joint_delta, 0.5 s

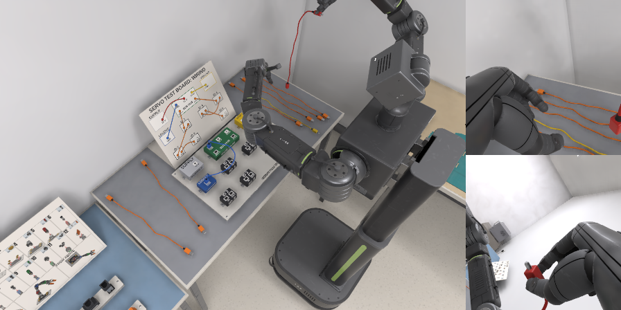R joints 104 69 -67 91 157 -72 -61, 446 -226 1387, 22 64 -74, -11 77 63, 2, tips 15 29 104, 13 48 105, 5 38 52, -9 36 47, -18 35 43. L joints 81 -1 -86 54 94 -47 17, 581 -180 1033, -28 -32 -91, -76 65 1, 19, tips 12 -17 105, 12 -61 106, 5 -36 63, -8 -34 56, -18 -33 50. Torso joints 789. Base. Camera -21 725 2067, 37 -40 -84, -75 -66 -2

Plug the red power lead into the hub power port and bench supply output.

R500500500500500500500498t499518493i504482492m500500500r500500500l500500500 L500501500502499500501501t500500500i500500500m500500500r500500499l500499500 B500500500
